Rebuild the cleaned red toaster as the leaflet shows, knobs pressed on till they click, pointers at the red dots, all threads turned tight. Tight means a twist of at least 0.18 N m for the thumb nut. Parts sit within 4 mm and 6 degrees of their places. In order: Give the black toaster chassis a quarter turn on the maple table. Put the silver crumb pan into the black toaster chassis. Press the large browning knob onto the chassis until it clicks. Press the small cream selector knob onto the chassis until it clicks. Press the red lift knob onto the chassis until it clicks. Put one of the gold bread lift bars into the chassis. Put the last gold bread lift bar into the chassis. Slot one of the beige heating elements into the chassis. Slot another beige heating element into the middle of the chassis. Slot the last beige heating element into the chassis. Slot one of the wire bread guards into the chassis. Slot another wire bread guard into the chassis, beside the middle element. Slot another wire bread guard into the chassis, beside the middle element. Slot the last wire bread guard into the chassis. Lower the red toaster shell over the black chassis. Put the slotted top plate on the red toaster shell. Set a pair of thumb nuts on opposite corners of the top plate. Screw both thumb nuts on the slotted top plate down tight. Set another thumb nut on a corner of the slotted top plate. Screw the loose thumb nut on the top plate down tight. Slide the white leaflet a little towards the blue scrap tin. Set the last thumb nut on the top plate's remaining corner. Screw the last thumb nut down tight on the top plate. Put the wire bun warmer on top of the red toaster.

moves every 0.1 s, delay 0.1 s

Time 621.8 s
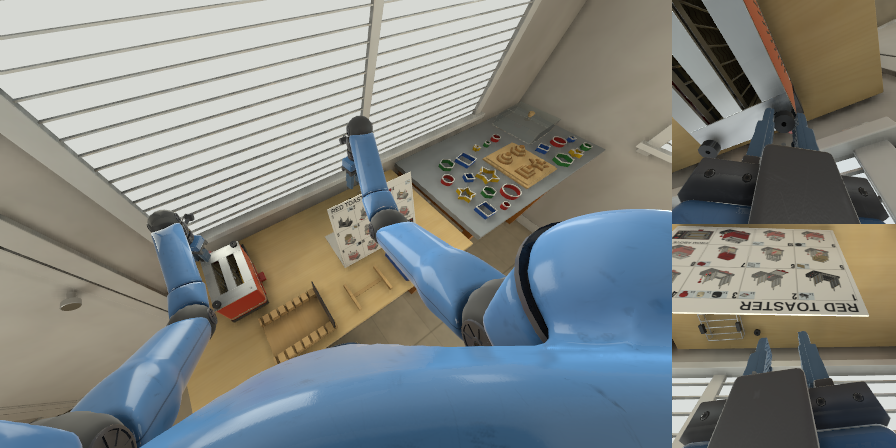C556 R516658405500600500425500433036e532620329 L375691342500600500400500508025e416638274

hold
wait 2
L501500500500523500500
L501500499500547499500
L501499500500554499500
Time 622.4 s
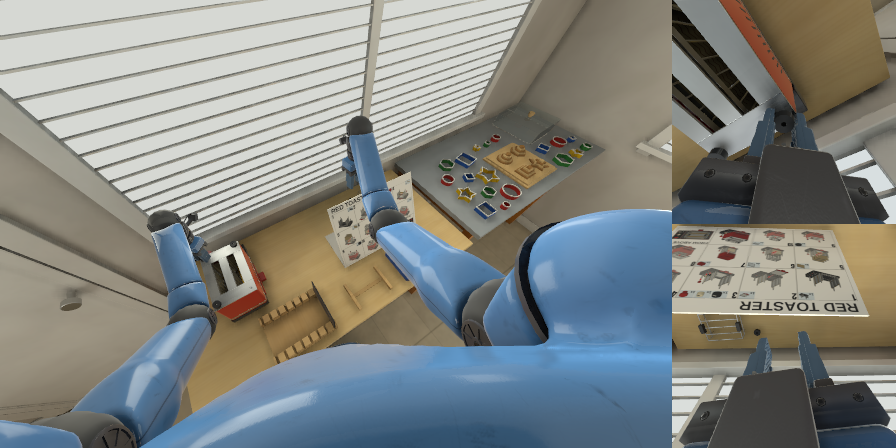C556 R516658405500600500425500433036e532620329 L375691342500600500414500551025e416638274

L501499500500554499500
L501499500500554499500
L500499500500554500500
L500499500500554500500
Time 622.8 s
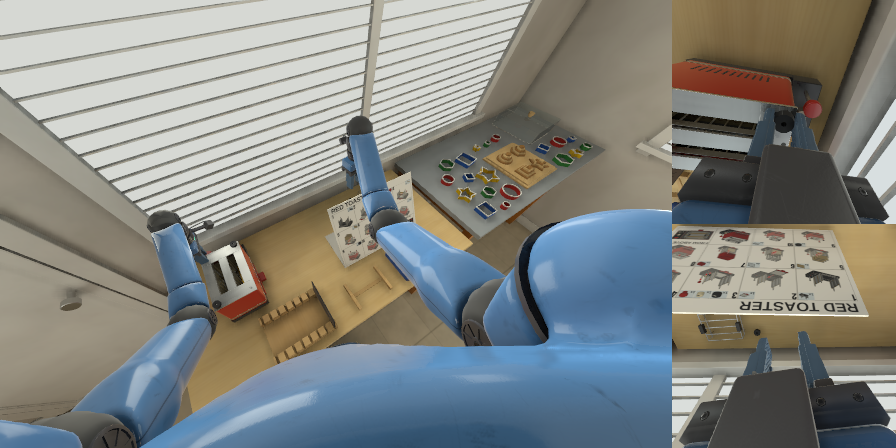C556 R516658405500600500425500433036e532620329 L375691342500600500470500595025e416638274

L500499500499554500500
L500499500499554500500
L500499501500554500500
L500499501500555500500
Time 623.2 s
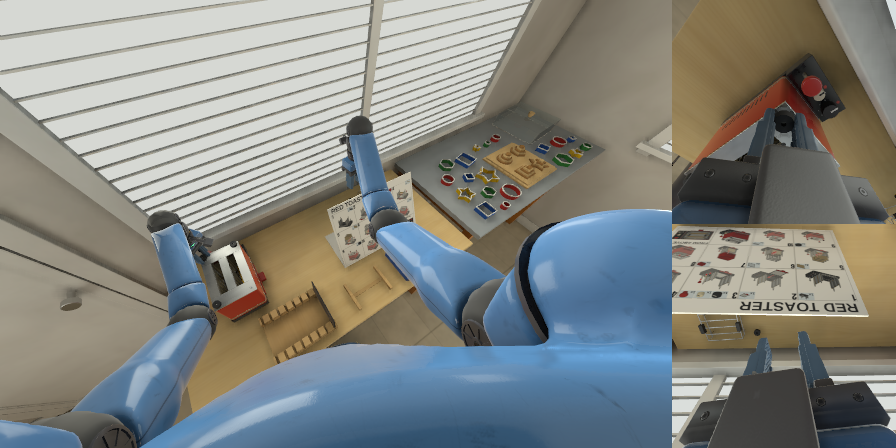C556 R516658405500600500425500433036e532620329 L375691342500600500550500587025e416639274

L500499501499555500500
L500499501499554500500
L500499501500554500500
L501499502500554500500
